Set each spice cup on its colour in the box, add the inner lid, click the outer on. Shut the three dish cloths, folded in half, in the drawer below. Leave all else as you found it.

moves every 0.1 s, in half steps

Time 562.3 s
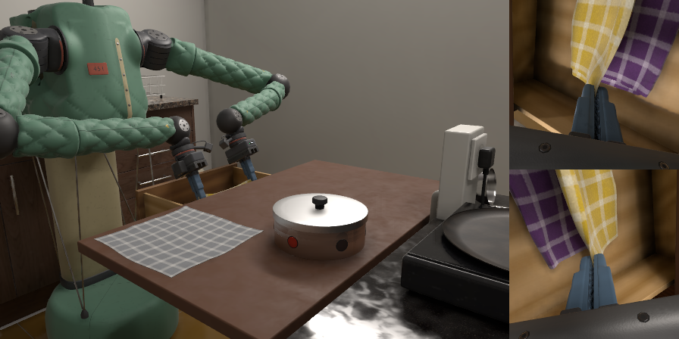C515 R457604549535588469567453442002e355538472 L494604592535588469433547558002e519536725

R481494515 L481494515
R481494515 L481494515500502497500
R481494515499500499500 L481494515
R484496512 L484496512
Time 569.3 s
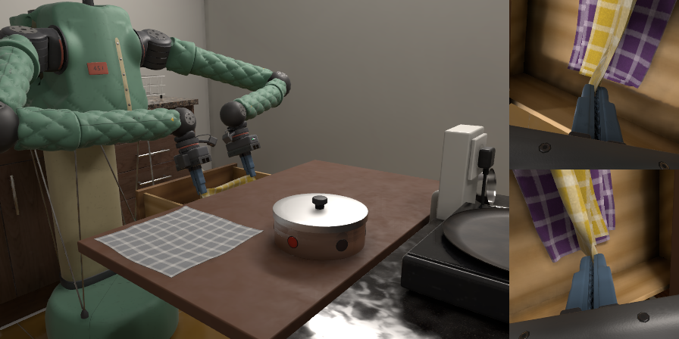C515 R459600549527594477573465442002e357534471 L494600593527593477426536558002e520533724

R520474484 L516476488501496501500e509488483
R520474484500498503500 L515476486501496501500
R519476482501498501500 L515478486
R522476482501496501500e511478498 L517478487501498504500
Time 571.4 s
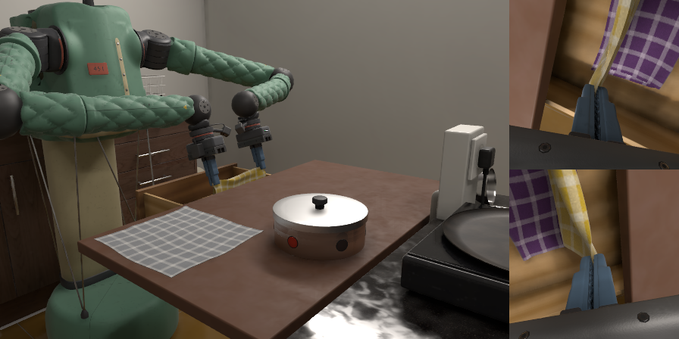C515 R468591542523595480577470444002e361526471 L502593588523595480423531555002e522529720

R487506507499498499500 L487506509499498499500
R483508511497498497500 L483508511497498497500
R480510513 L480512513
R480512516497500497500 L478514515497500497500
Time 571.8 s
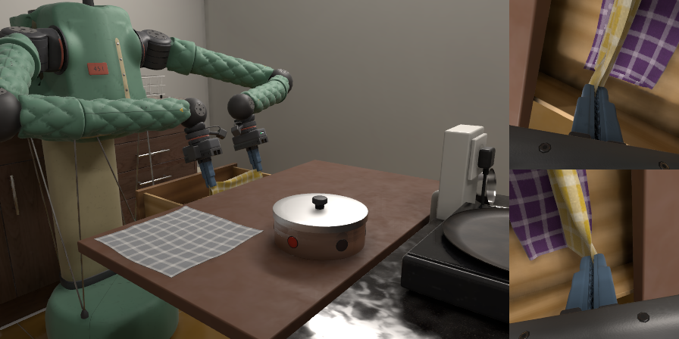C515 R465593544525595479577468445002e360528471 L499595590525595479422532554002e521530722

R481514515497500497500 L478516515497500497500
R483516513497498497500 L480516513497500497500
R481516512 L483518513
R483516511499500499500 L483516513499498499500
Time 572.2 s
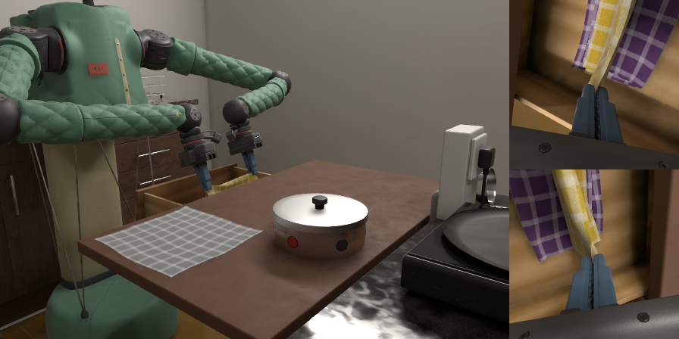C515 R462597546526594477577466447002e359531471 L495599593526594477423535554002e520533724

R483518511497500497500 L483516511497498497500
R484520512 L483518511
R484518512 L484520512499500499500
R484518512499500499500 L483520513499500499500
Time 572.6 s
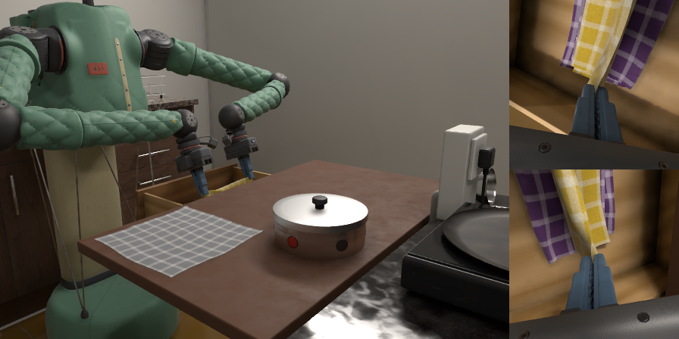C515 R459602549527593476577464447002e358534472 L492604596528593476423536553002e519535726

R484518509 L484520512e497506500
R484520509 L483520511
R484520509 L484518509
R483520511 L483520511
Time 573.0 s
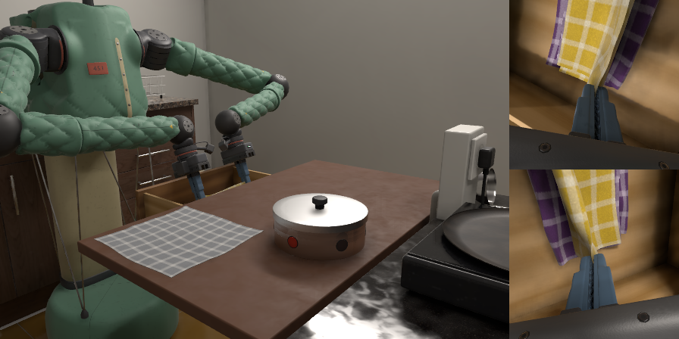C515 R456606551528593476577463447002e357537472 L489609598528593476423537553002e518536727

R483520511 L485518511
R485520511e500510503 L484518509
R485520511 L483520511
R485520511 L483520511
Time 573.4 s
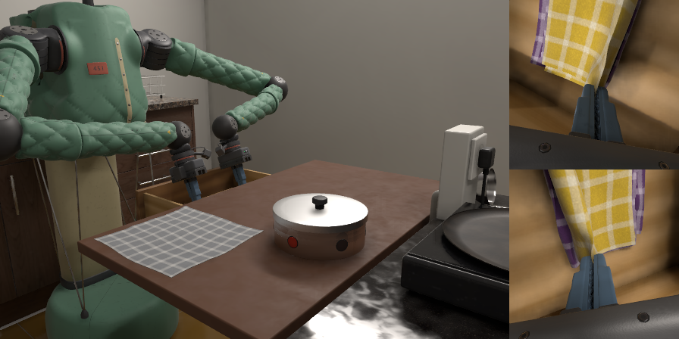C515 R453611553528593476577463447002e356539473 L486613600528593476423537553002e517539728

R484520509500498500500 L485520511
R486514508 L488516508
R487512507 L488512508
R491508505 L491506505
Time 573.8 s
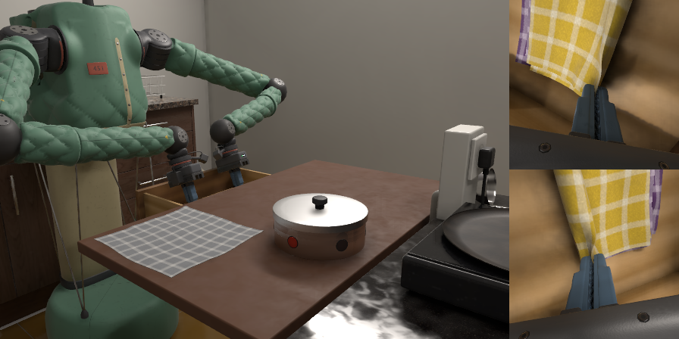C515 R451615555528593476577463448002e355542474 L484617602528593476423537553002e516541729

L494504503
hold
hold
R497498500 L497496500499498499500
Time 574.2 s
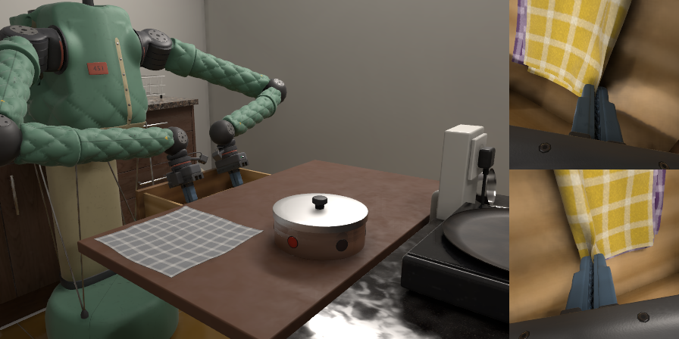C515 R451615555528593476577463448002e355542474 L483618602528593476423537553002e515541729

hold
hold
R499498501500500500528 L500498500501500501528
L500496500
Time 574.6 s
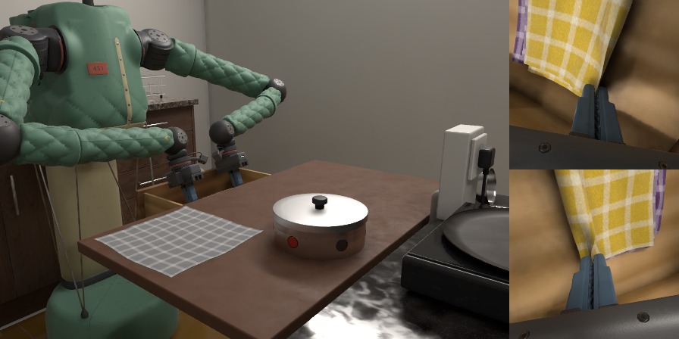C515 R451615555528593476577463448010e355542474 L484617602528593476423537552003e515541729

R499496501501500501500 L499494499503500503500
R497494500503500503500 L497492500503502503500
R499492499503500503500 L497492500504502504500
R499492499503500503500 L499492501
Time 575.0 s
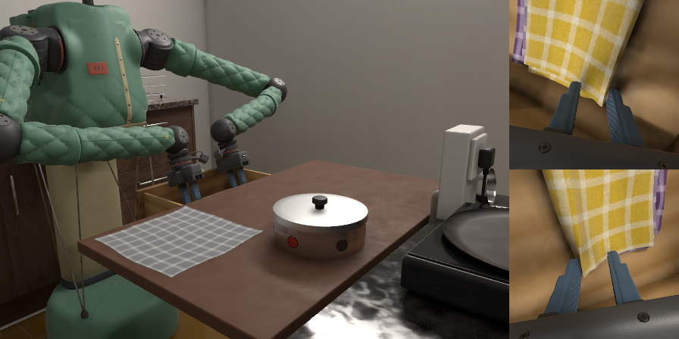C515 R451615555526594477578465447030e355542474 L484617602526594477423534553030e516540729

R499494501503500503500 L499494501503500503500
R499496501
L497496500
hold
hold
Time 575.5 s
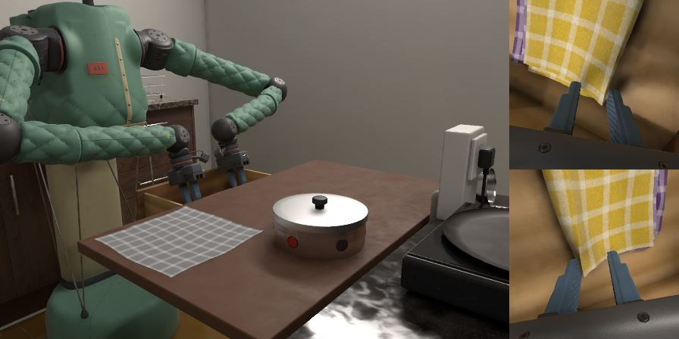C515 R451614555525594478578467447030e356541474 L484616602524595478422532554030e516540728

hold
L497498500501500501500
R497498500501502501500
R496498501503502503500 L496496501503500503500
R496498501504500504500 L494496503504500504500
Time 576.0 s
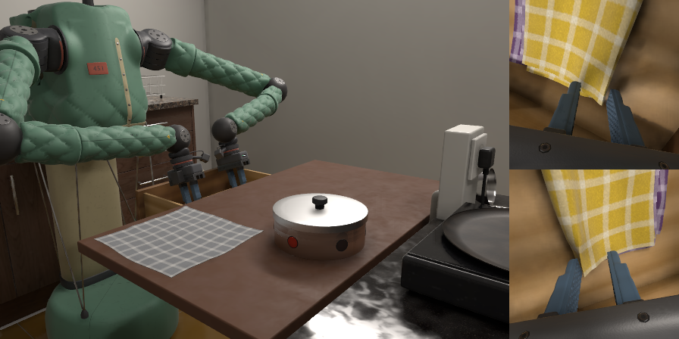C515 R451614555524595479578468446030e356541474 L483616602523595480422531554030e516540728

R494500503505500506500 L494496503505500506500
R494500503507500507500 L494498503507500507500
R493500504508500509500 L494498503507500507500
R493500504508500509500 L493498504508500509500
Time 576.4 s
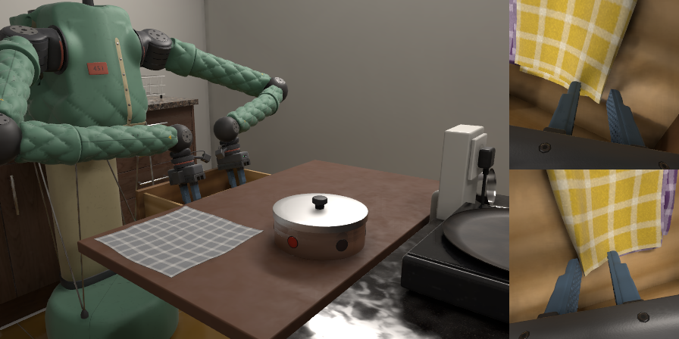C515 R450615556519597484580475445030e355541474 L482616603518597484420524555030e517539727

R493500504508500509500 L493496504508500509500
R493500504508500509500 L493496504507500507500
R491500505508500509500 L493498504507500507500
R491500505507500507500 L491498505508500509500
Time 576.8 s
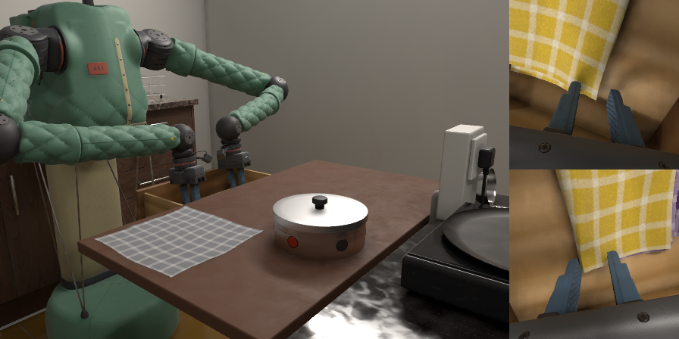C515 R449615557512599489581484444030e355542474 L481616604512599489419517556030e517539726

R490500507507500507500 L490498507508500509500
R488500508508500509500 L488498508508500509500
R485500511508502509500 L487498509508500509500e506496489
R483500513507502507500e504502502 L485498511507502507500
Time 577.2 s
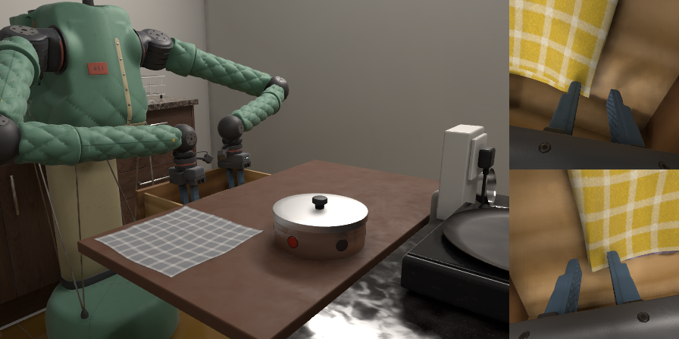C515 R447616559506600494581492443030e355542474 L480616605506600495418508557030e518538725

R480500516507502507500 L483496513507502507500
R480494516508502509500 L481490515507502507500
R483484513507502507500 L485482511505502506500
R488474508 L490472507504502504500
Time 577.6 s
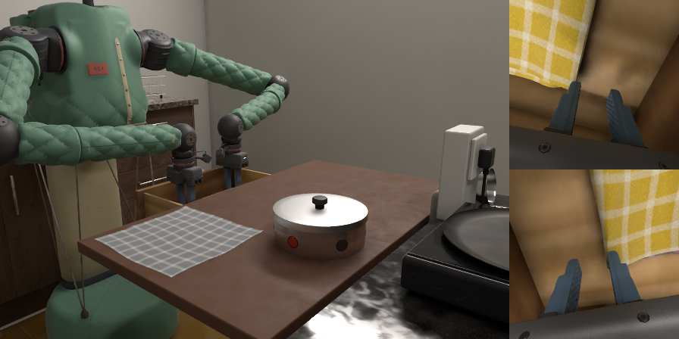C515 R443615561501600499581498441030e355542474 L477616608501600499419502558030e518537725

R493468504501500501500 L494466503
R496466501 L496464501
R497464500 L497466500
R499464499 L499466501
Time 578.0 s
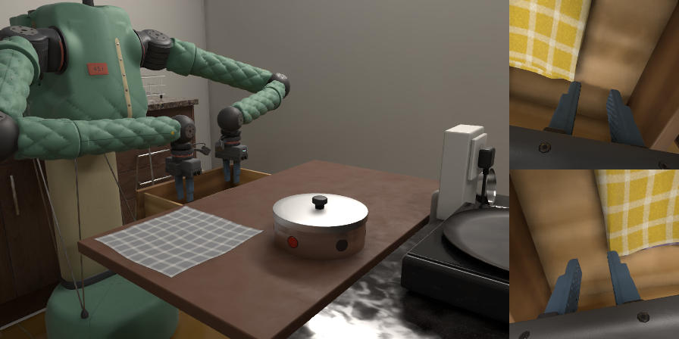C515 R442608562500600500581500441030e355539473 L476608608500600500419500559030e519535725

R497466500 L500464500
R497466500 L497464500
R499470501 L497470500
R500476500 L497476500
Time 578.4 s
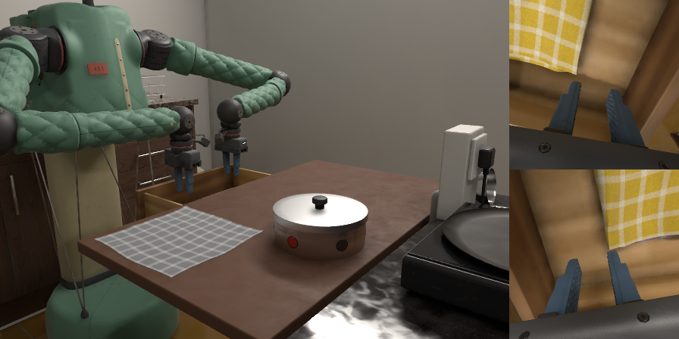C515 R442602562500600500581500441030e355537472 L476602608500600500419500559030e520532726

R497484500 L500484500
R497488500 L499490499501500499500
L497492500
hold
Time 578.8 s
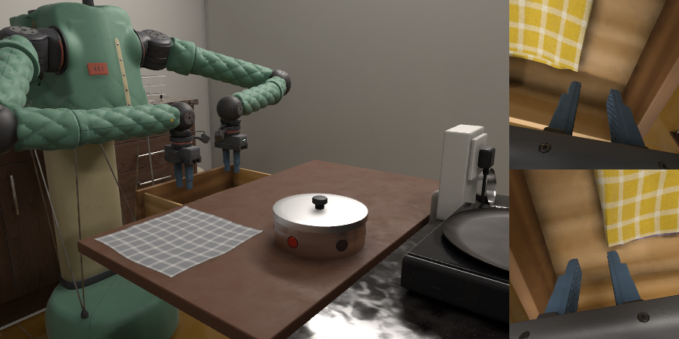C515 R442600562500600500581500441030e356536472 L476600608500600500419500559030e520532725

hold
hold
R497490497500502500520 L499490499500500500520
R499482496 L499482496
R497466491e500480494 L499466490
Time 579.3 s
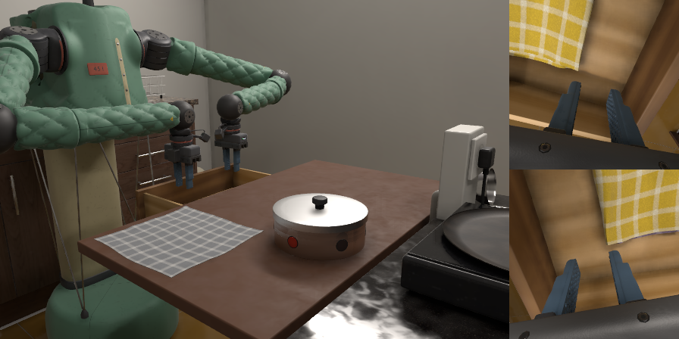C515 R443598562500600500580500441045e356535471 L476598608500600500419500559036e520531725

R498450489e499470490 L501450486
R499430482e496460487 L501428480
R501416477500502500500e496456487 L501416475500502500500
R498416466e485454484 L500416465
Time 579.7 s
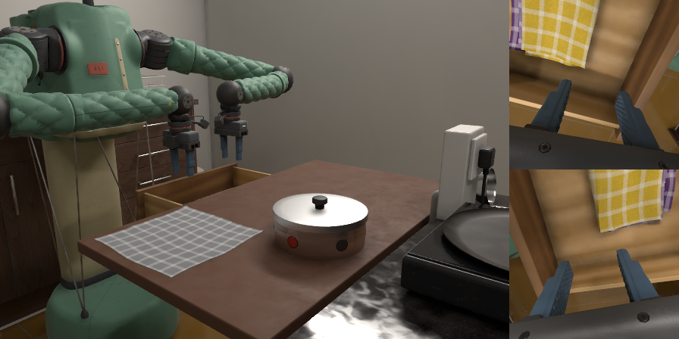C515 R443585558500600500580500440050e355527469 L477585604500600500419500559050e523527721

R498422453 L502422452500502500500
R497442435500502500500 L501442434500502500500e520484421
R496462422 L499460419e518494407
R495482412 L496480411
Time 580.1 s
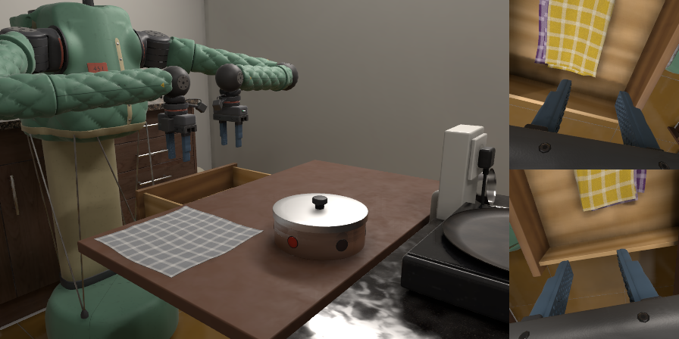C515 R443573546500600500579500439050e346518465 L477573591500600500420500560050e526523706

R495492409 L496492408500502500500
R495498412500502500500 L496498411
R495498412 L498498409
R495498412 L498496409
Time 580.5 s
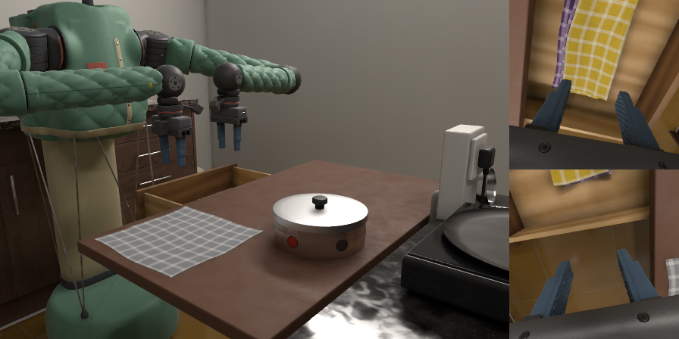C515 R442572527500600500579500439050e334516462 L477572572500600501421499561050e527526687

R494498408 L498496407499502499500
R495496409499502499500e459488494 L496496408
R496498411 L496498411
R496496414 L498498412
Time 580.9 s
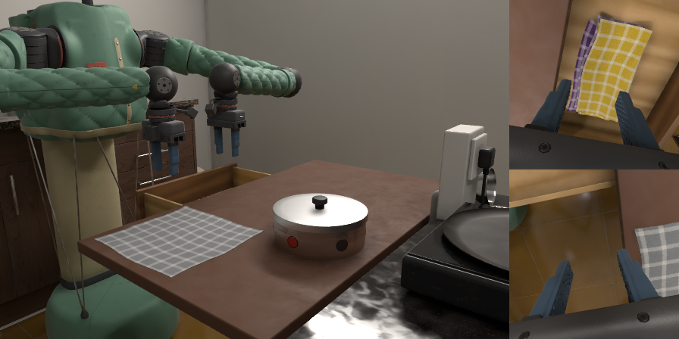C515 R441573507500600500578500438050e324513461 L477572552500600501421499562050e526527668

R496496414500502500500 L500498412e485498413
R496496414 L499496411497502500500
R498498412 L499496411
R496496411 L498496409
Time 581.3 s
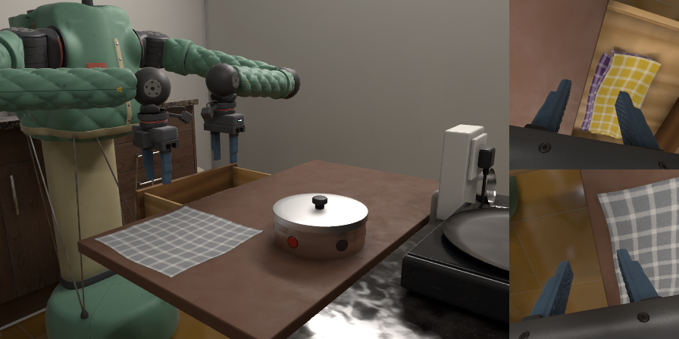C515 R440573488500600501578500437050e317512460 L477572533500600500422500562050e522526650

R498496412e492496500 L499496411
R498496412e496490498 L498496409499502499500
R496496414499502499500 L499496411
R496496411 L499496408
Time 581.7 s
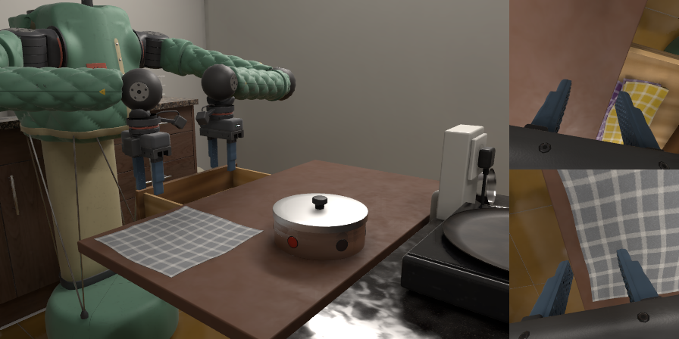C515 R440573469500600501577500437050e313510460 L476572513500600501422500563050e516525633

R496496414499502501500 L499496411
R498496415 L499496414e455492413
R498496412 L499496411499502501500e451488412
R498498412499502499500 L499498411
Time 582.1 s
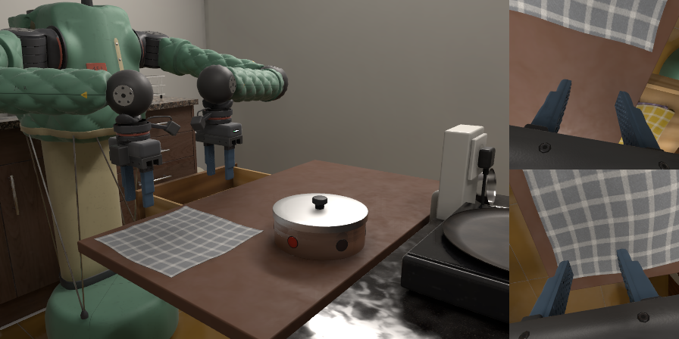C515 R439573450500600501577501436050e313509460 L476572494499600501423499563050e508523617

R496506416 L499506414499502499500
R496526428 L500526426
R498546442 L501546442
R500556470 L500558470
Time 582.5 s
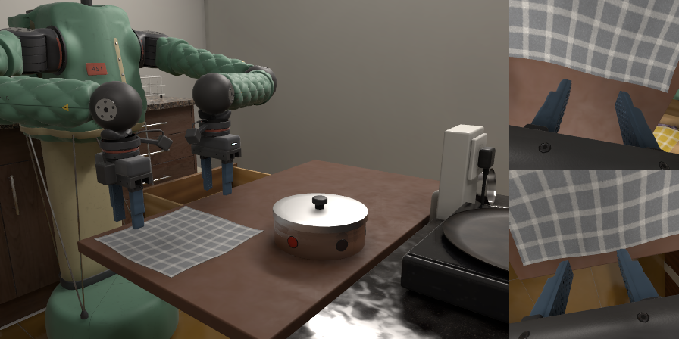C515 R439579434500600501576500436050e314512460 L476578478500600501423499564050e499523603

R500550492 L500554492
R500534503e521516502 L500536503
R498520504 L500522506
L498508504
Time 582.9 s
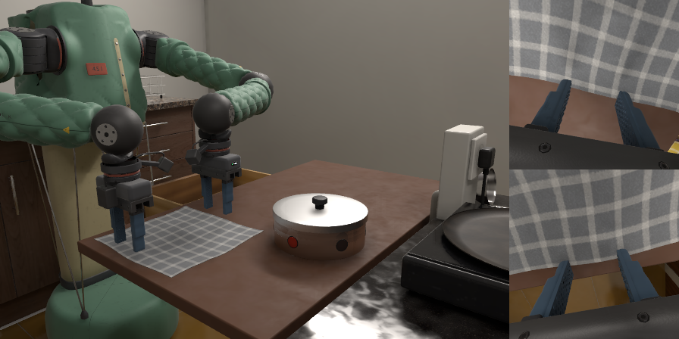C515 R439587433500600500576500435050e315514460 L476586476500600500423500564050e496528602

hold
R501496501
hold
hold
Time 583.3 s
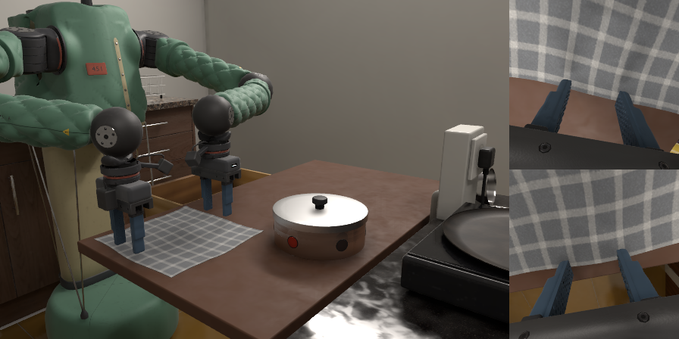C515 R439588433500600500576500435050e315514461 L476587476500600500423500564050e496528602

hold
R501494504 L501496504
R503494506 L503496506
L503496506
hold
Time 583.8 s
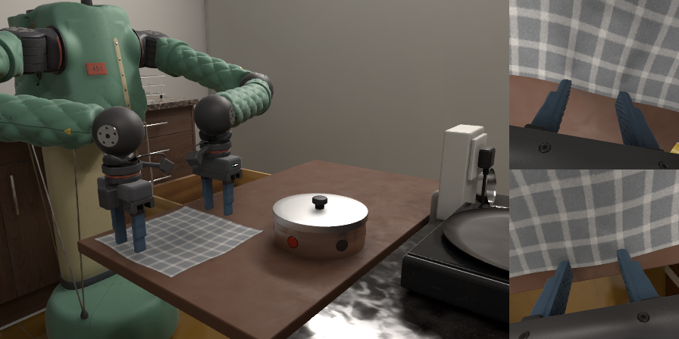C515 R439588433500600500576500435050e316514461 L477587477500600500423500564050e497528603

hold
R499502501 L497504503
R497510500 L497510503
R497514500 L496516504
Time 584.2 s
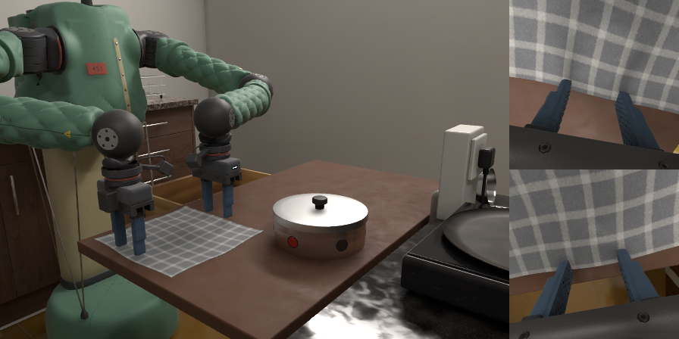C515 R439589433500600500576500435050e316515461 L476589477500600500423500564050e496529603

R497512500 L497514503499502501500
R499506501 L497508503
L500500503500500500500
hold
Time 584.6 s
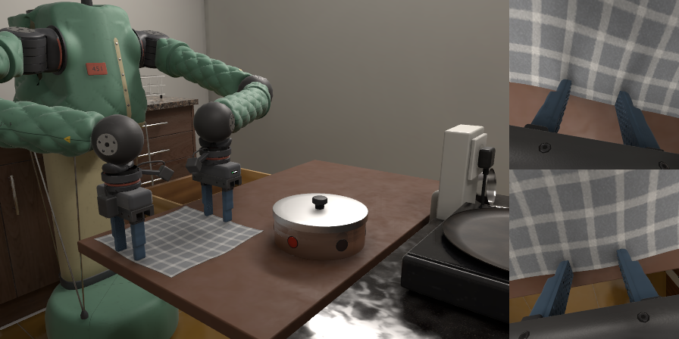C515 R439591433500600500576500435050e316516461 L476591477500600500424500565050e496530603

hold
R500498503 L498498504
R500500503 L500500503
R500502503 L500502503
R500502503 L499504501
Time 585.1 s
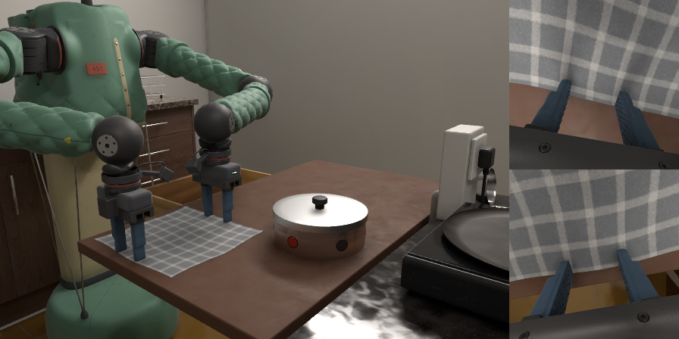C515 R439592433500600500576500435050e316516461 L476591477500600500424500564050e496531603

R500504503 L497504503
L500504503
R500504503
hold
